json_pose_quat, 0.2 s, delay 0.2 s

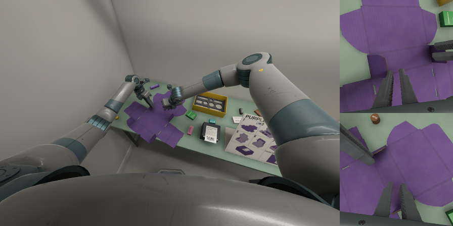R 616 53 98, 26 29 -92, 36 -91 -19, 18. L 650 170 77, -7 -37 -93, -55 -76 34, 16. Base. Head 3 57. Camera 127 5 807, 54 3 -84, 5 -100 0
{"right": {"position": [0.616, 0.053, 0.098], "rotation": [0.123, -0.966, -0.166, -0.154], "gripper": 0.018}, "left": {"position": [0.650, 0.170, 0.077], "rotation": [0.188, 0.938, -0.290, 0.022], "gripper": 0.016}, "base": [0.000, 0.000, 0.000], "head": [0.049, 0.999]}

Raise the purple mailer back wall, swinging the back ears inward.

{"right": {"position": [0.625, 0.021, 0.097], "rotation": [0.031, -0.940, -0.296, -0.170], "gripper": 0.006}, "left": {"position": [0.588, 0.172, 0.065], "rotation": [0.159, 0.927, -0.287, 0.181], "gripper": 0.000}}
